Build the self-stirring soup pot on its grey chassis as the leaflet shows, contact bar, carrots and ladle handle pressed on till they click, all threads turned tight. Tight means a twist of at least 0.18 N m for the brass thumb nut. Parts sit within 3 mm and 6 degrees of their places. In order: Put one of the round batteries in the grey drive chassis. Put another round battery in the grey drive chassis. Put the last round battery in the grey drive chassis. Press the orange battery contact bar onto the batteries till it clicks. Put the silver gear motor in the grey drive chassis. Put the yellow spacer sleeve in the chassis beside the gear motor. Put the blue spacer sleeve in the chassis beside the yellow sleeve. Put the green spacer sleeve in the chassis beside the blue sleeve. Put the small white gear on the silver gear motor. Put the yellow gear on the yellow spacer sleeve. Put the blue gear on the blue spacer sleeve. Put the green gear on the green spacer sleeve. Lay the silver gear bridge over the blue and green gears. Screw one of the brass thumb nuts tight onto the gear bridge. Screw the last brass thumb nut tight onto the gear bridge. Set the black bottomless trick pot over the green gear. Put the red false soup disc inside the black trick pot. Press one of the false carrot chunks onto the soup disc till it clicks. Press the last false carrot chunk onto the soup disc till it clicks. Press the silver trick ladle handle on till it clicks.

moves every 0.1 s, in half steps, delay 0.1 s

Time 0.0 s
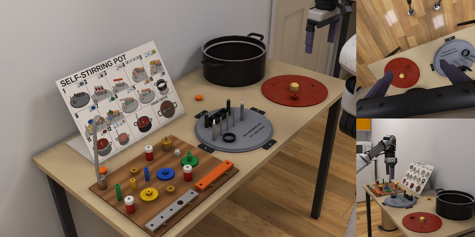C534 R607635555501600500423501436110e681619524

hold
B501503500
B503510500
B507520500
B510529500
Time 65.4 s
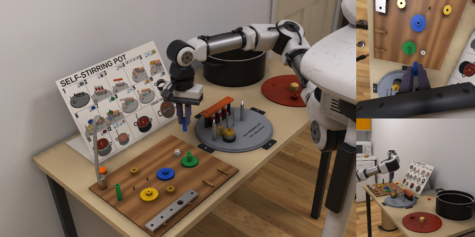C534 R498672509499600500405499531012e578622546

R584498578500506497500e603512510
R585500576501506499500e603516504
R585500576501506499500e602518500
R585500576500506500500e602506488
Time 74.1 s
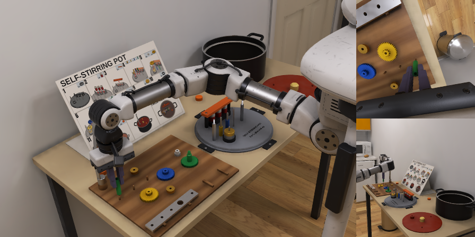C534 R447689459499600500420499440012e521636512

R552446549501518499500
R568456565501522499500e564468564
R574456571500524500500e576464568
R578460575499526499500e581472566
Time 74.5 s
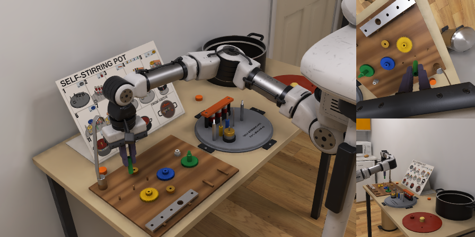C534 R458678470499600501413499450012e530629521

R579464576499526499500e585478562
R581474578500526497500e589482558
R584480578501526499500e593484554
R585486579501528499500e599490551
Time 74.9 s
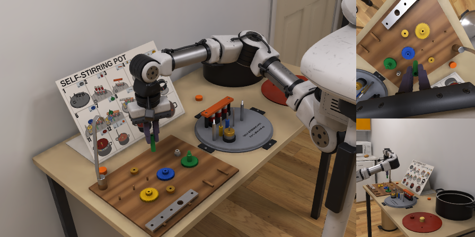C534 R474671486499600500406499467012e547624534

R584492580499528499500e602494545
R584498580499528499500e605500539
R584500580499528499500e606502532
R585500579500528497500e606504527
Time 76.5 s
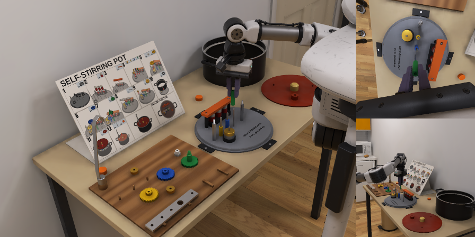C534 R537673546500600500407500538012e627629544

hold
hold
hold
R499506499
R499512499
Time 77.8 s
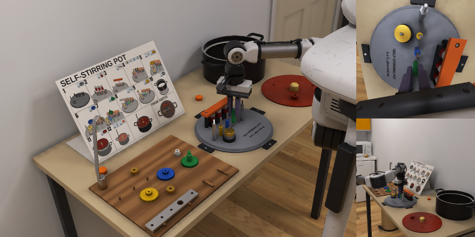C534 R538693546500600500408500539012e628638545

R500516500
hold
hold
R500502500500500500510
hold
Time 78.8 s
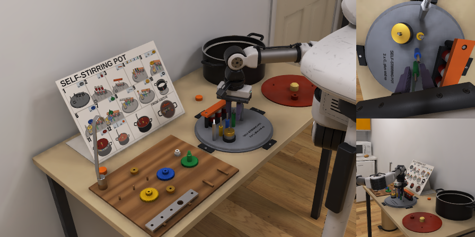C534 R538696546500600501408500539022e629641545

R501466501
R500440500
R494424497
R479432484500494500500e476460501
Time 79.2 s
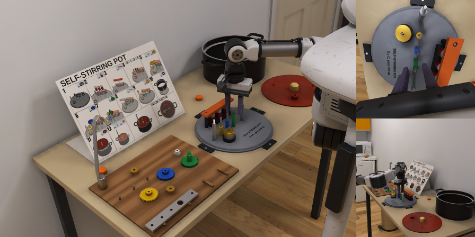C534 R538688547500600501408500539031e629638545

R458454469499486499500
R433478451499480499500
R415494438500474500500
R407500429500472500500e398490520
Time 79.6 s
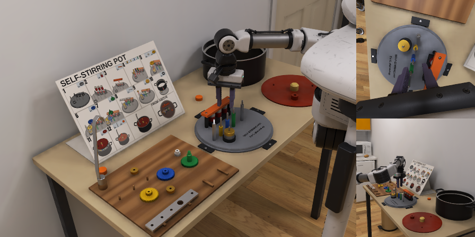C534 R528679539500600500404500529031e620632547

R405502428500472500500e393488514
R407504429500472500500e393494509
R408512431499472501500e393502503
R412532435499474501500e397512499
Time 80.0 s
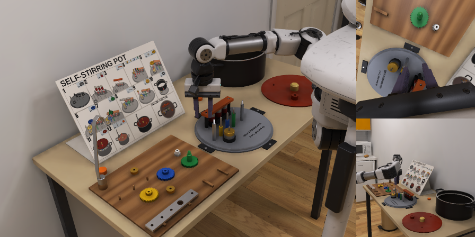C534 R509680524501600500400501509031e598630550

R416550439501476501500e402520496
R428564445501478501500e411530493
R441568455499482501500e428536493
R460558472499488501500e456530496
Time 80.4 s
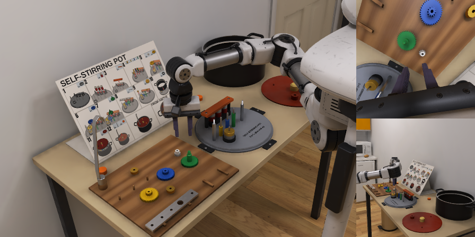C534 R492690512501600501400501492031e577634549

R480540486
R494520494501498501500
hold
hold
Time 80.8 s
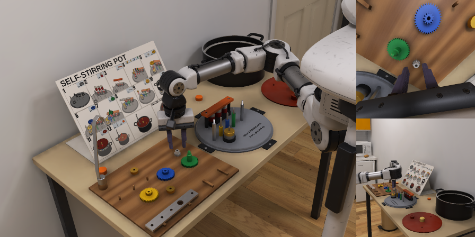C534 R489697509500600501401500488031e570638548

hold
R499514501
R496530501497500500500
R497538500
R499534501
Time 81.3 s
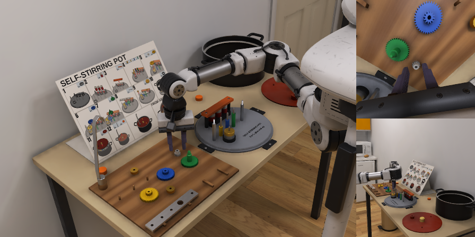C534 R488699509500600501401500488031e570640549

R501522499
hold
hold
R499500501500500500477
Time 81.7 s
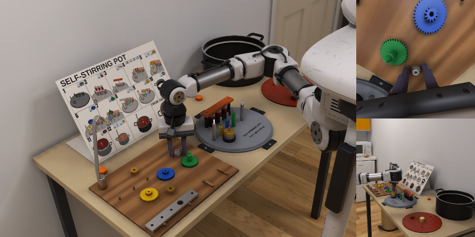C534 R488705509500600499401500488031e570643549

hold
R500500500
hold
hold
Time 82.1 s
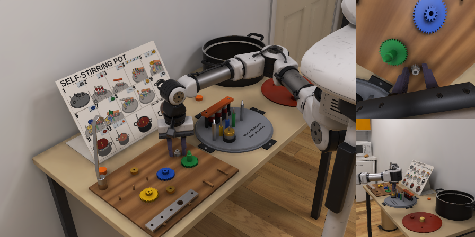C534 R488705509500600499401500488031e570643549

hold
hold
hold
R500488500
R503472503
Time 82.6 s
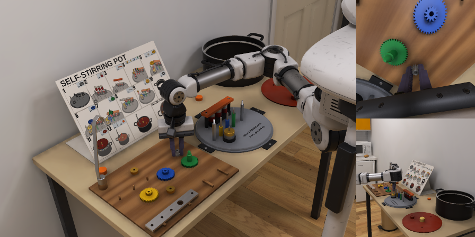C534 R488705509500600499401500488015e570643549

R516450507e518472501
R533436513e537458503
R552426521e557460506
R567426527e572466507
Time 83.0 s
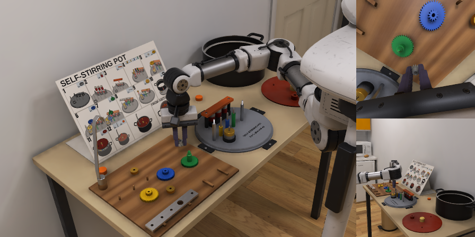C534 R492694511500600500401500488015e574638549

R578432532e585472506
R585444534e593478503
R592462535501500499500
R598478538
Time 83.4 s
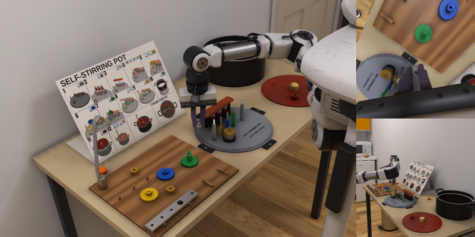C534 R509681518499600500401499488015e591632550

R598492538
R589504535
R568526528e579520489
R548544520
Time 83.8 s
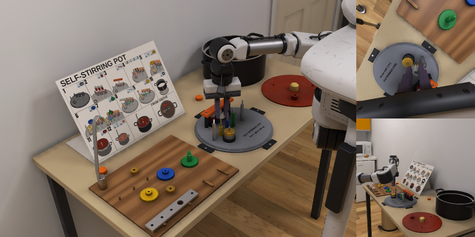C534 R527680525500600500401500488015e612634549

R527546510
R510536504
R501520501
hold
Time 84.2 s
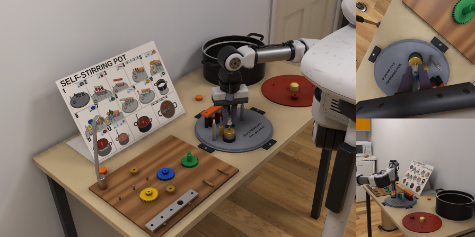C534 R532689527500600500401500488015e620639548

hold
hold
R500506500
R500512500
R500518500
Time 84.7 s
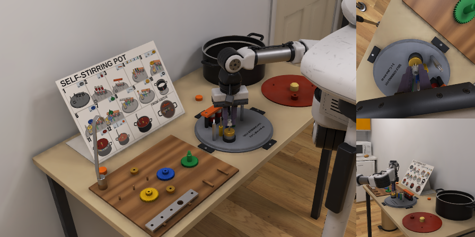C534 R532690527500600500401500488015e620639548

R501522499
R501524499
R501522501
R500514500
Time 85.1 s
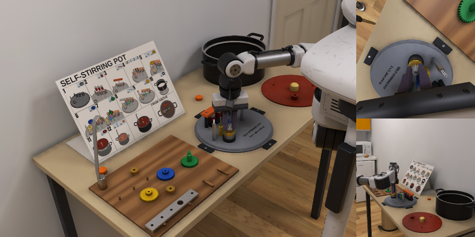C534 R533694527500600500401500488015e620642548

hold
R500500500
hold
R500500500500500500510
R500500500
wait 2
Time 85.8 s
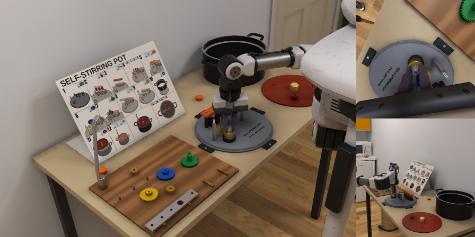C534 R533695527500600500401500488015e621643549

hold
hold
R500486500
R499472499500500500506
R490464490
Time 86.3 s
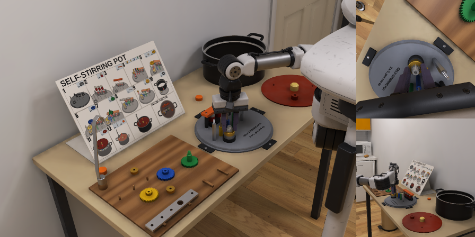C534 R533694527500600500401500488025e621642548

R477468477e470472504
R457480458
R439494439
R425500425
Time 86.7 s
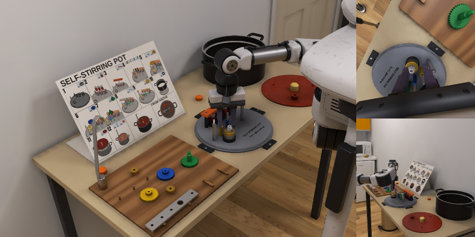C534 R528688523500600500401500488031e614638549

R418500418e383482507
R418500415e378478497
R418500415e380482490
R416500417e380486482
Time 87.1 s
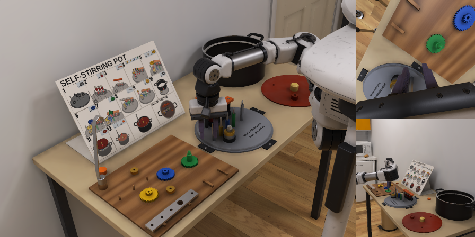C534 R512688506501600501401501488031e591634551

R416500417e383486473
R418502415
R418500415
R418500418
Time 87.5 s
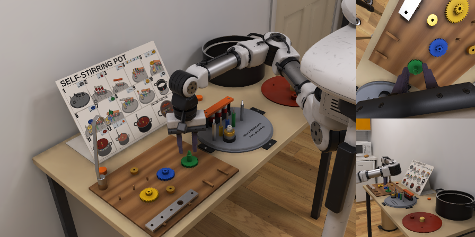C534 R495688489501600500401501488031e566631546

R418500418e397498445
R421500418e407494441
R425504422e412500438
R439524439e432512449
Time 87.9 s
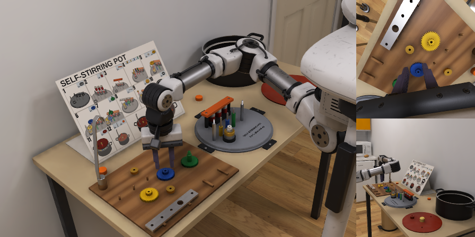C534 R478688472500600500401500488031e544631534

R457544458
R476548479
R490538490
R497522497
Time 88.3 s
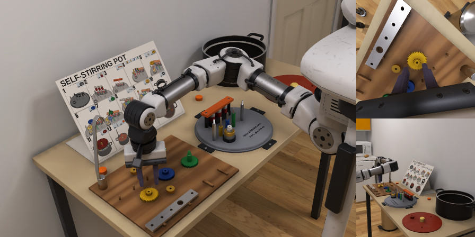C534 R469695462500600500401500488031e533634526

hold
hold
hold
R499510501
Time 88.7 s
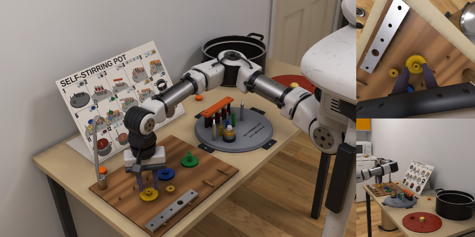C534 R469698462500600500401500488031e532636526

R499520501
R499528501
R500524500
R501516501
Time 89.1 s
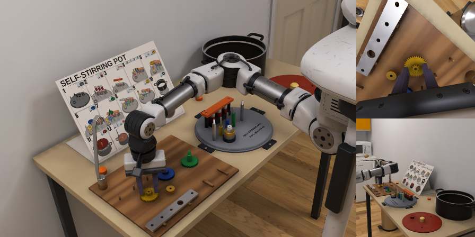C534 R468702462500600500401500488031e532638526

hold
hold
R500500500500500500477
hold
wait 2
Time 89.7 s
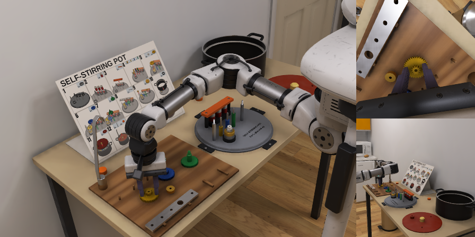C534 R468703462500600500401500488030e532639526

hold
hold
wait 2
R500486500
R501474501e504478499
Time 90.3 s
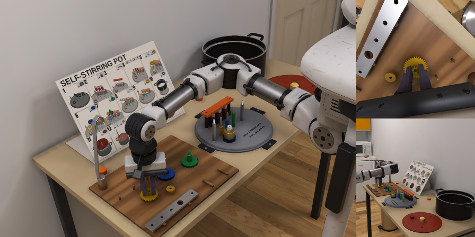C534 R468703462500600500401500488015e532639526

R511460514
R524454532
R543454554
R555458569
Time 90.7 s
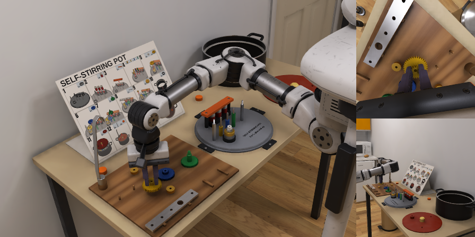C534 R472695466500600500401500488015e536635529

R564460578499498499500e586478555
R565460579
R564458580
R564460580
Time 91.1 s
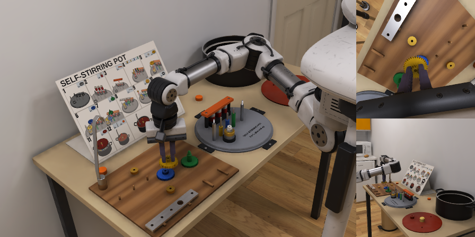C534 R485686482500600499401499487015e552630539

R565462582
R568466582e600490530
R569472583
R568478585501498499500
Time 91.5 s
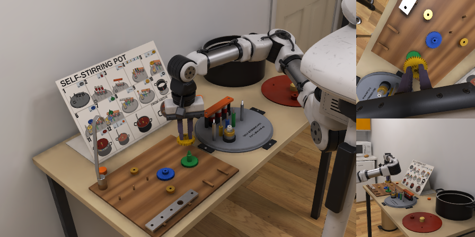C534 R498679499500600500401500487015e572629547

R568488585
R569494586e600512510
R569498586e600512504
R568500585e593518500
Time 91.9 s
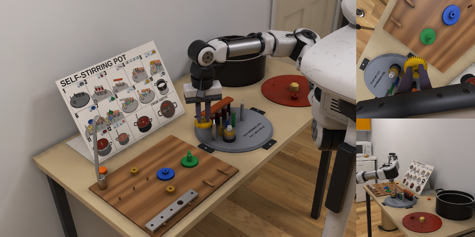C534 R512677517500600500401500486015e593631550

R564508578e585522497
R554514568e571520494
R537520545
R518522524
